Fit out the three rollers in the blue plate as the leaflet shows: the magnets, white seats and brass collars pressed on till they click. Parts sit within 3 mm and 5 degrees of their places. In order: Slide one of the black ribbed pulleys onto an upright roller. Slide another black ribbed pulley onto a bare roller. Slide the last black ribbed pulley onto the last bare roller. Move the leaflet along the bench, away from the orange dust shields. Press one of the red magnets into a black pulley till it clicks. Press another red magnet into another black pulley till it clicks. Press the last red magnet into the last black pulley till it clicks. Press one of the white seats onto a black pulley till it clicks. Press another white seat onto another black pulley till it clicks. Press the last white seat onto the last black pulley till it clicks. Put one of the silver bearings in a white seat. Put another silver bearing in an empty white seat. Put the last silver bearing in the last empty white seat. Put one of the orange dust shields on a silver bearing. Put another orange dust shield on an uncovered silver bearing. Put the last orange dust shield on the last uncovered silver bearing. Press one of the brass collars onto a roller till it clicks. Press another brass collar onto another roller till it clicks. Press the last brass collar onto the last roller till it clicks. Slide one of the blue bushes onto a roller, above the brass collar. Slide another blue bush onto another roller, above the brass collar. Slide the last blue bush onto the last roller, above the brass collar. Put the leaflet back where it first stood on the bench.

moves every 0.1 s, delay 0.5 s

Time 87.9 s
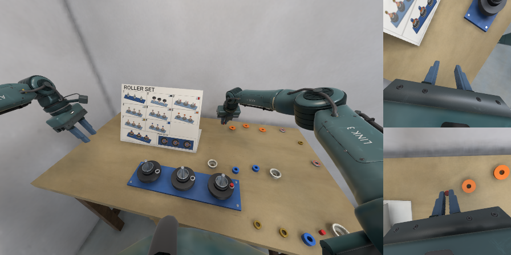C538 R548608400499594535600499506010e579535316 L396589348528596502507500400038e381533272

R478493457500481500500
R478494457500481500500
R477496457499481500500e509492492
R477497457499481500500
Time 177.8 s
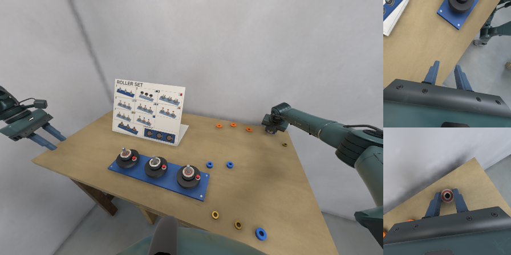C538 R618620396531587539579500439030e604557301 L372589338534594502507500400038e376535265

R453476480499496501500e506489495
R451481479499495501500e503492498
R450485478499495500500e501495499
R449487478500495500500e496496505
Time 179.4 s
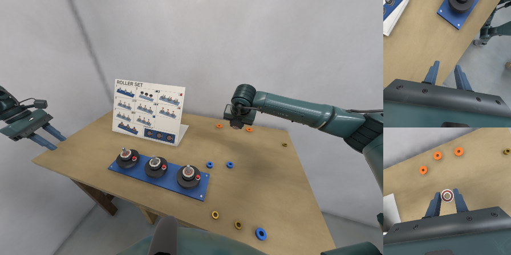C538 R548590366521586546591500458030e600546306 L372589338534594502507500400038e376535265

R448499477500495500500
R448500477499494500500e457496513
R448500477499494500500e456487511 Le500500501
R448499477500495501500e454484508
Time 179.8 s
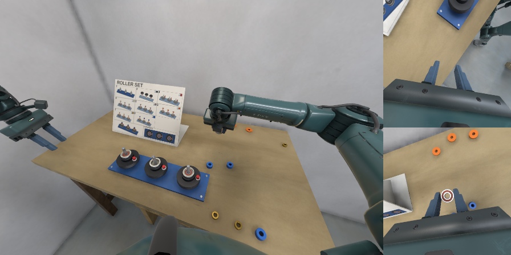C538 R526589357518586547594500465030e586548314 L372590338534594502507500400038e376536265

R448499477500495501500e452480504
R449503477500495500500e451488501
R450502478500495500500
R455504480500495501500
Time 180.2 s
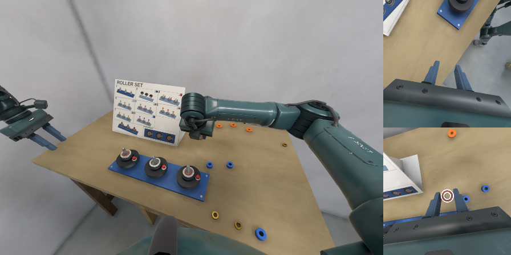C538 R504587347514587548596499472030e568544319 L372588338534594503507500400038e376535265

R461505483500496501500
R469506486500497501500
R477507489500497500500
R486507494
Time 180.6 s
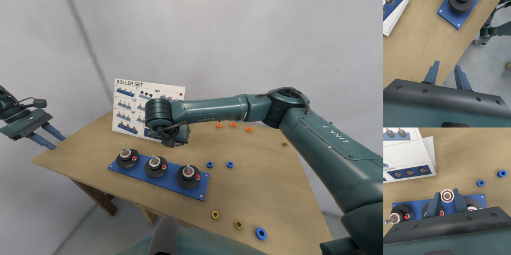C538 R483589338511586549598499479030e548540320 L372589338534594502507500400038e376535265

R493507497
hold
hold
R500500500
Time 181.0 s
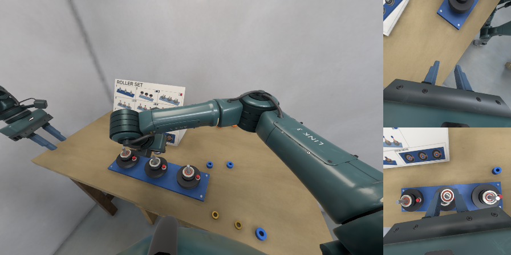C538 R468591332508587549599500484030e536542318 L372589338534594502507500400038e376535265

hold
hold
R501500501
R501500502
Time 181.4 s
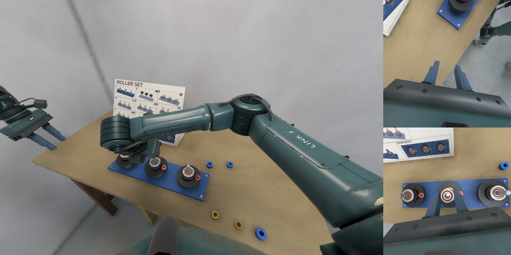C538 R465593331507587549599500485030e534543317 L372589338534594502507500400038e376535265

R501501502
R500502502
R500503501
R500504500
R500505499
R500506500
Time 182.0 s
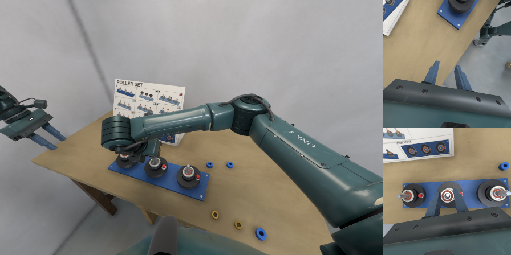C538 R465593331507587549599500485030e534543317 L372589338534594502507500400038e376535265

R500508500
R500510500
R500511500
R500512500
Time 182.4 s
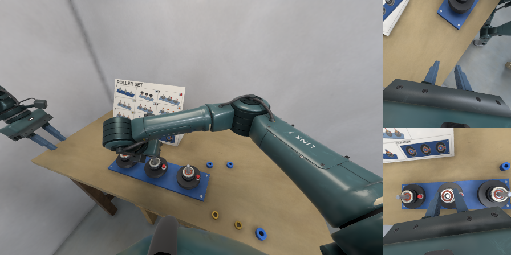C538 R465595331507587550599500485030e534544317 L372589338534594502507500400038e376535265

R500511500
R500509500
R500506500
R500503500500500500514
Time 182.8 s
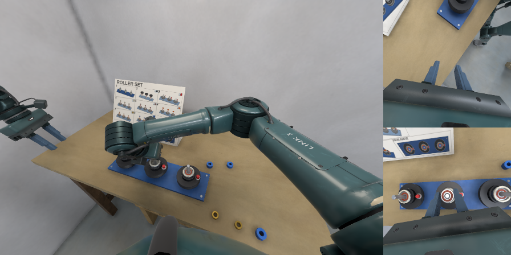C538 R465598331507587549599500485030e534546317 L372589338534594502507500400038e376535265

hold
hold
hold
hold
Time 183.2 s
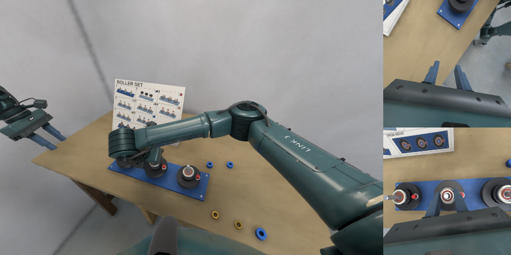C538 R465602331508587549599500485030e534548317 L372589338534594502507500400038e376535265

hold
hold
hold
hold
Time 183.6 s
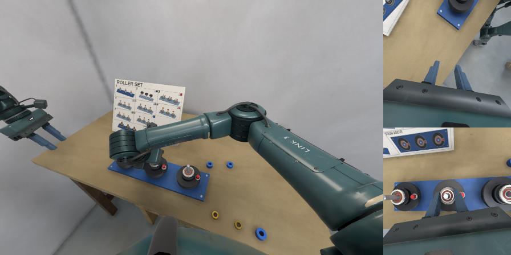C538 R465603331508587549599500485031e534548317 L372589338534594502507500400038e376535265

hold
R500494500
R500486500
R501475501
R503468502500500500511
R510473508
R519484515
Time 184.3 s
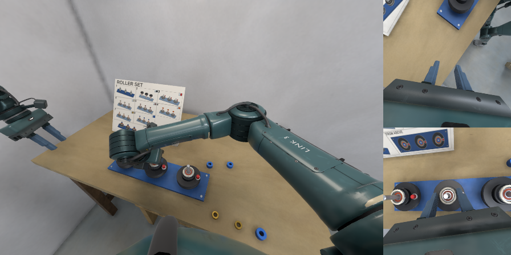C538 R465602331508587549599500485044e534547317 L372589338534594502507500400038e376535265

R530493525
R538498531
R543500535
R544500536
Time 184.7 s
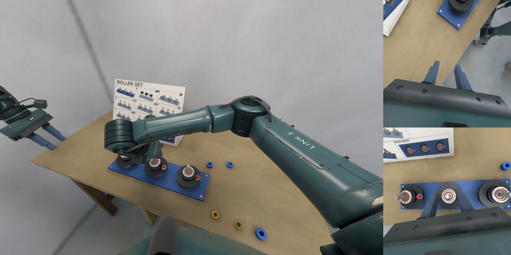C538 R467591333507586550599500485055e536542318 L372589338534594503507500400038e376535265

R544500536
R544500536
R544501536
R545501536
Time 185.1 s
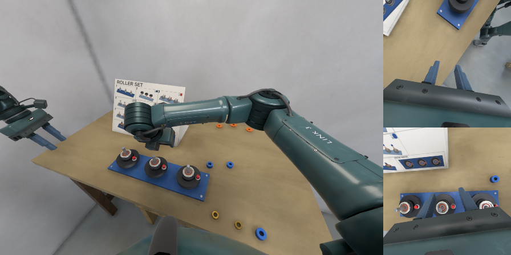C538 R479589342507587549599500485055e552541320 L372589338534594502507500400038e376535265

R545502536
R544503536e531500491
R544504536e527500491
R544504535501500500500e524501491
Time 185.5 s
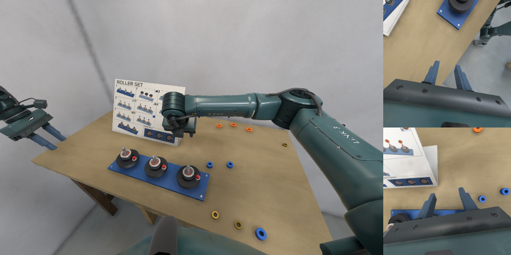C538 R498589357507587549599500485055e569541319 L372589338534594503507500400038e376535265

R544505535e522503491
R544506535e518503492
R543508535
R543510535
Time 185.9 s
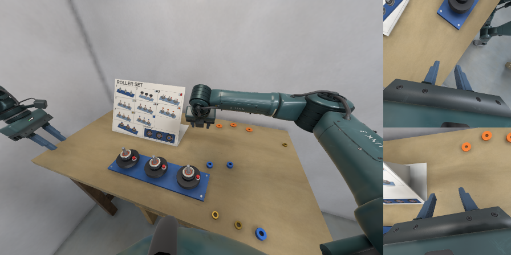C538 R519591374507587549599500485055e582542316 L372589338534594503507500400038e376535265

R543513535
R543515535
R541519533
R538522531 L500500500
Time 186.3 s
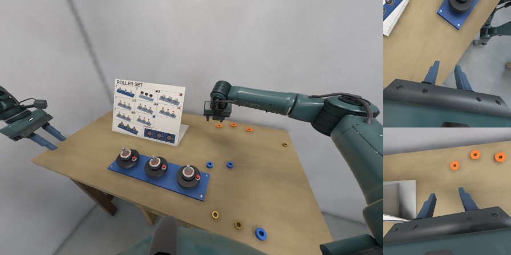C538 R537593388507587549599500485055e589543312 L372589338534594503507500400038e376535265

R532527526
R525529521501500500500
R515529514
R509526508
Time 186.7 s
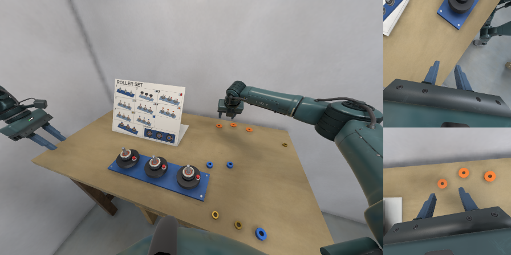C538 R553598401507587549599500485055e590546312 L372589338534594503507500400038e376535265

R503519503
R501512501
R499506501
hold
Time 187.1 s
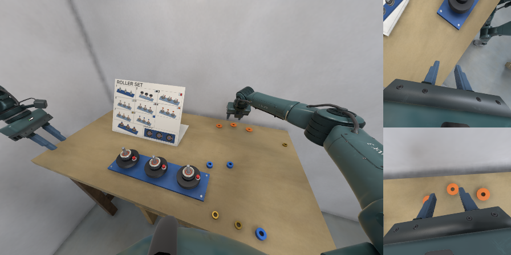C538 R566610411507587549599500486055e585552314 L372589338534594503507500400038e376535265

R500500500
hold
R500501500
R501502501
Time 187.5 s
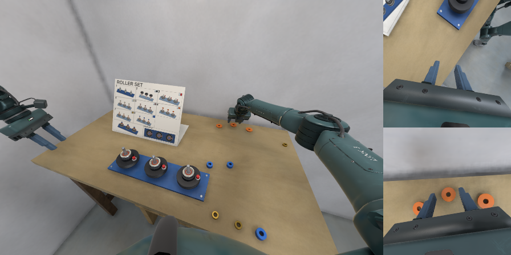C538 R568617412507587549599500486055e583555314 L372589338534594503507500400038e376535265

R501504501
R501506501
R500508500
R500507500
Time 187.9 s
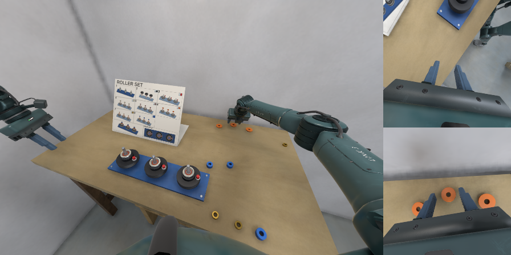C538 R568617412507587550599500486055e583555314 L372589338534594502507500400038e376535265

R500506500
R500504500
hold
hold
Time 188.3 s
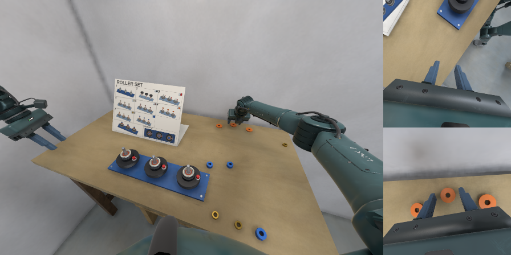C538 R568619412507587550599500486055e582557314 L372589338534594502507500400038e376535265

R500500500500500500460
R500500500500500500460
R500500500500500500460
R500500500500500500460
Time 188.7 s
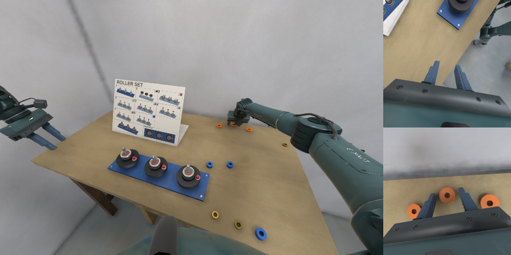C538 R568621412507587549599500486055e581558314 L372589338534594502507500400038e376535265

R500500500500500500461
hold
hold
hold
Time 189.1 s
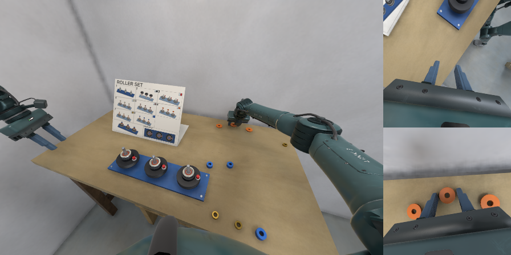C538 R568621412507587550599500486038e581558314 L372589338534594502507500400038e376535265

R500494500
R499486499
R494474497500498500500
R487466493500496500500
R476462488500494500500
R466465482500492500500
R459471478499489500500
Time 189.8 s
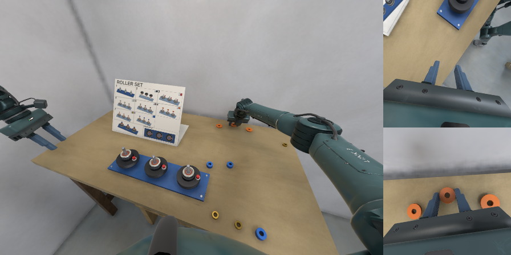C538 R568620412507587550599500486037e582556314 L372589338534594502507500400038e376535265

R456476476499488500500e505486499
R453481475499488500500e502489499
R451484474500488501500e500491500
R451488474500487501500
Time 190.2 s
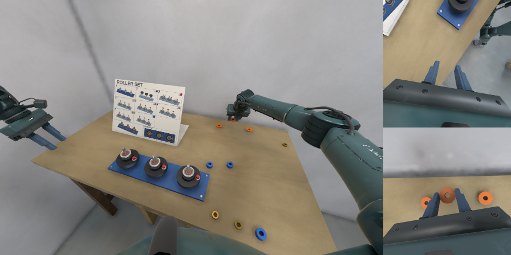C538 R561606409504586550600500492037e588549313 L372589338534594502507500400038e376535265

R451489474500487500500
R450491473499487500500
R449492473499487500500
R450494473500487500500
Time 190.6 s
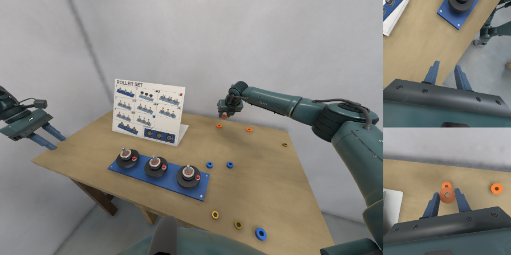C538 R540596397495586550599500511037e590545312 L372589338534594502507500400038e376535265

R450494473500487500500
R449495473500487500500
R449496473500487500500e477495508
R449497473500487501500
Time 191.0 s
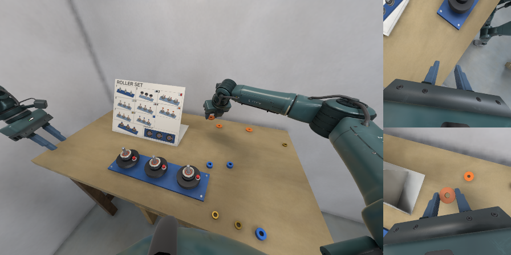C538 R521592388487587548596500527037e585543314 L372589338534594502507500400038e376535265

R450497473500487501500
R450499473499487500500
R450499473500487500500
R450499473500487500500
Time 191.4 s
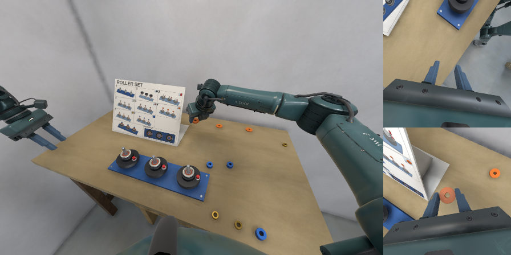C538 R500590377478587545590500544037e576542317 L372589338534594502507500400038e376535265

R450499473500487501500
R449500473500487501500
R450501473500487500500
R451501473500487500500
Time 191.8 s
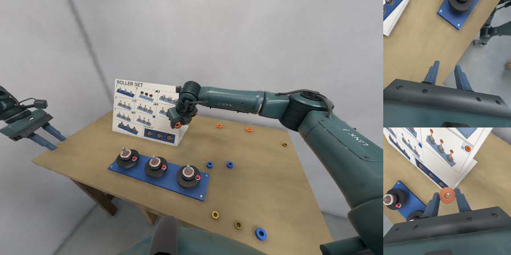C538 R477589365469587539578500562037e564542320 L372589338534594502507500400038e376535265

R452502474500488500500
R457503477500489501500
R463505480500490501500
R471506484500493501500
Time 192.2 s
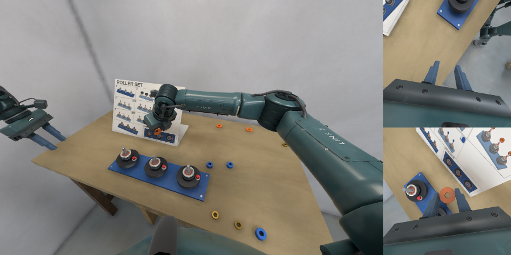C538 R458589355463587533567500574037e549543320 L372589338534594502507500400038e376535265

R478507488501495500500
R487507494501497500500
R494507497500498500500
hold
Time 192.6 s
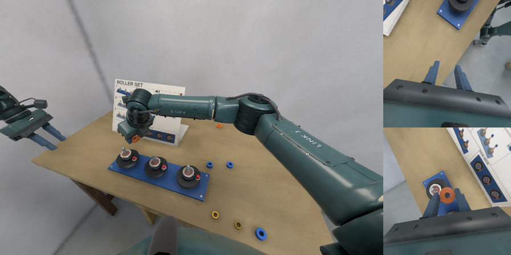C538 R439590345458587526553500585037e534544317 L372589338534594502507500400038e376535265

hold
hold
R501500502
R501500503
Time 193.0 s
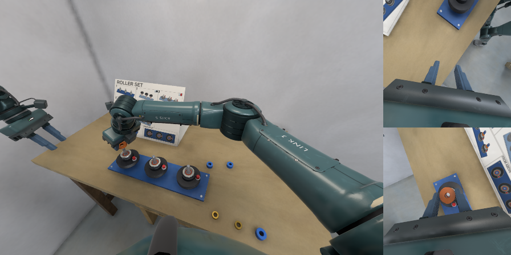C538 R431593341456587524548500588037e529546315 L372589338534594502507500400038e376535265

R501500503
R501500502
R501500501
hold
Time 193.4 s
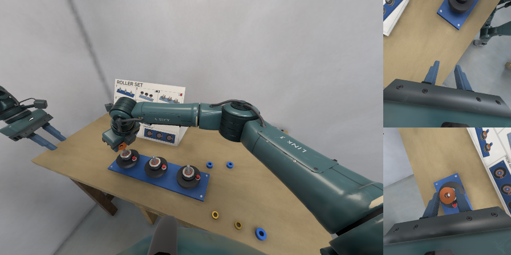C538 R431594341456587523547500588037e528546315 L372589338534594502507500400038e376535265

hold
hold
R500501500
R500502500
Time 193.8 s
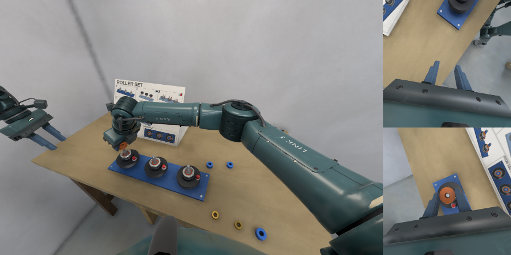C538 R431594342456587523547500588037e529546315 L372589338534594502507500400038e376535265

R500503499
R499503499
R499504500
R500506500
R500507500
R500508500
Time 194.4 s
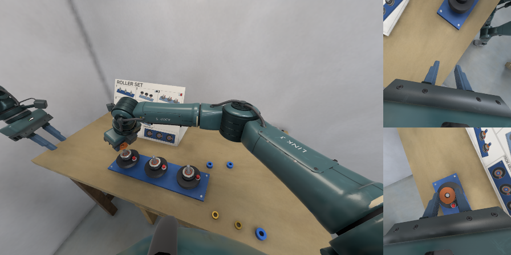C538 R431594342456587523547500588037e529547315 L372589338534594502507500400038e376535265

R500509500
R500510500
R500511500
R500510500
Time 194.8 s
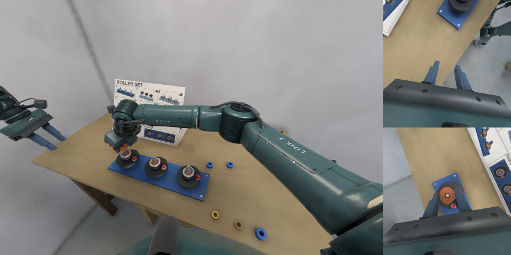C538 R431597342456587523547500588037e529548315 L372589338534594502507500400038e376535265

R500509500
R500506500
R500504500500500500514
hold
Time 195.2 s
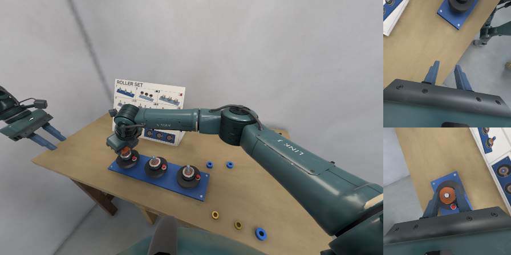C538 R431601342456587523547500588037e528550315 L372589338534594502507500400038e376535265

hold
hold
hold
hold
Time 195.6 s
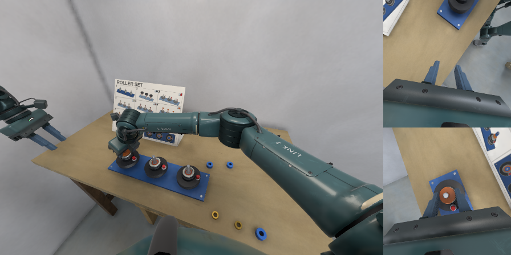C538 R431603342456587523547500588038e528551315 L372589338534594502507500400038e376535265

R500494500
R501486500
R502475501
R506469502500502500504
R517472507500504500500
R529481512500507499500
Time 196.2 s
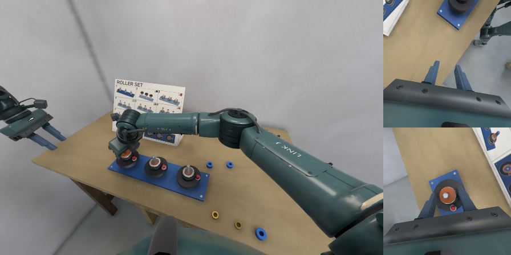C538 R431603342456587523547500588051e528551315 L372589338534594502507500400038e376535265

R542491518499510499500
R548497521499512499500
R552500523499513499500e542494507
R552501524499513499500
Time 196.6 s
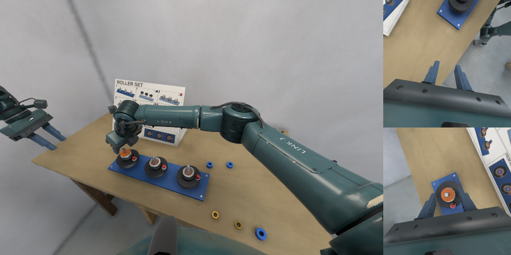C538 R433593342456586524549500587055e532545317 L372589338534594502507500400038e376535265

R551500525499513499500
R551501526499513499500
R550501527499513499500
R550502528499513499500
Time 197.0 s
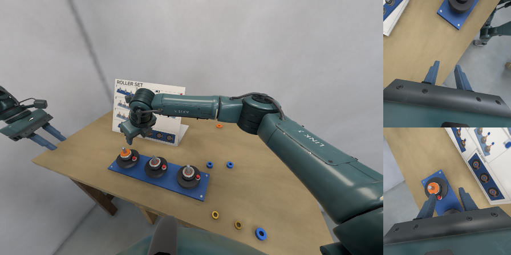C538 R451589349461587530561500579055e547543320 L372589338534594502507500400038e376535265

R549503528499513499500
R550504529499513498500
R549504530499513499500
R548504531499513499500
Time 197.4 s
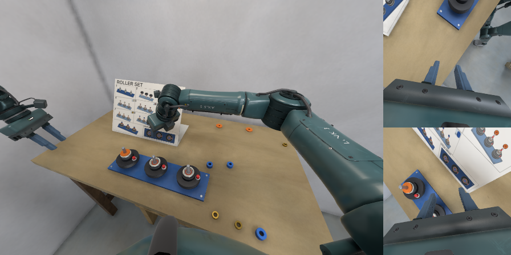C538 R472589360468588536575500566055e563542320 L372589338534594503507500400038e376535265

R547506532499513499500
R547507532499512499500
R546509532499512500500e511500497
R545511533500513500500
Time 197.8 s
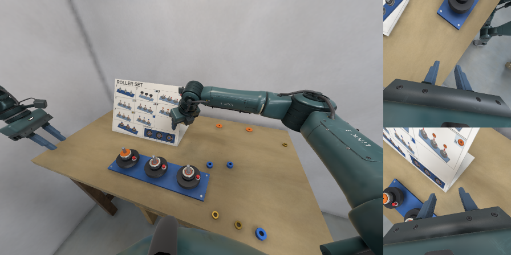C538 R493590371477589540586500551055e575543318 L372589338534594503507500400038e376535265

R544513534500513499500
R542516533499512499500
R540520533499512499500
R537523531499511500500
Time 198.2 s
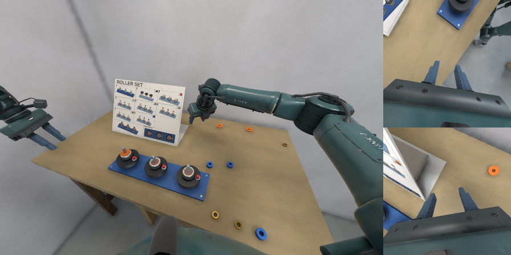C538 R513593384484590542594500535055e581543316 L372589338534594502507500400038e376535265

R531527526500509500500
R523529520500507500500
R515528513500505499500
R508524508
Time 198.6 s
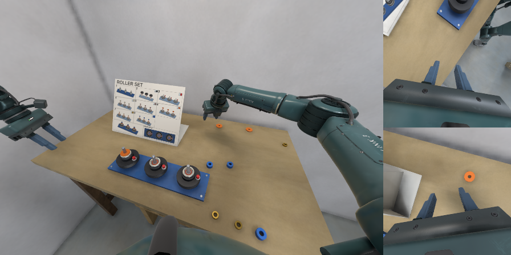C538 R531599398493590542599500517055e580546316 L372589338534594503507500400038e376535265

R503518504501501500500
R501513502
R500506501
hold
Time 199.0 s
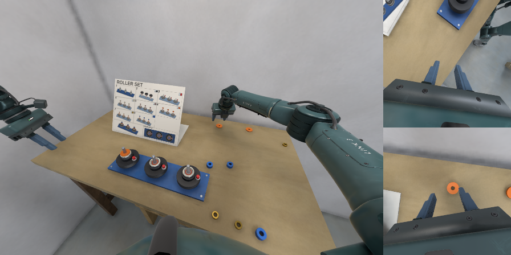C538 R543610408498591542600500505055e574552317 L372589338534594503507500400038e376535265

hold
hold
R501502501
R501504502
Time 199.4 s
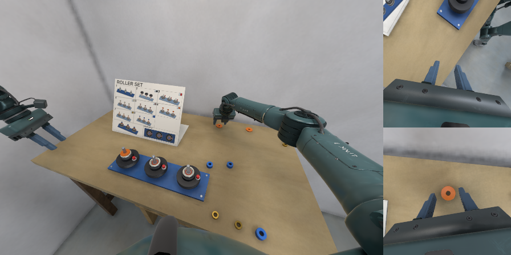C538 R545617409499591542600500503055e572555317 L372589338534594503507500400038e376535265

R500506502
R500507501
R500507501
R501505501
R500503500
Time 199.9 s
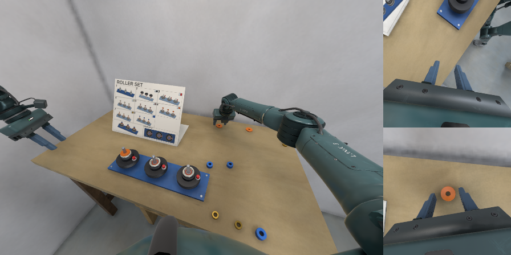C538 R545618410499590543600500503055e572555317 L372589338534594502507500400038e376535265

R500502500
hold
hold
hold
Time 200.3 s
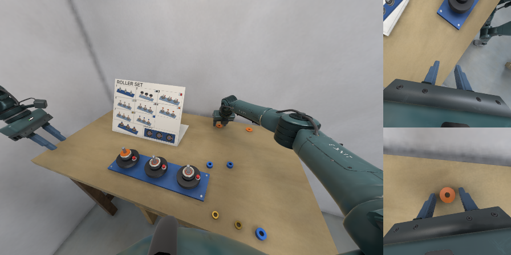C538 R545620410499591542600500504055e570557317 L372589338534594502507500400038e376535265

R500500500500500500460
R500500500500500500460
R500500500500500500460
R500500500500500500460
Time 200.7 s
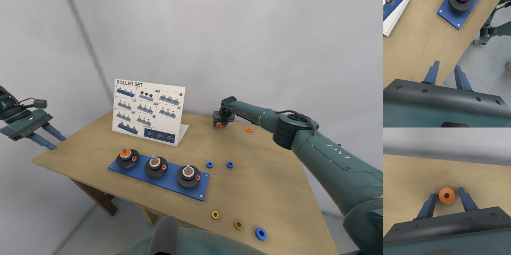C538 R545621410499590543600500504055e570557317 L372589338534594502507500400038e376535265

R500500500500500500490
R500500500500500500490
R500500500500500500490
hold
hold
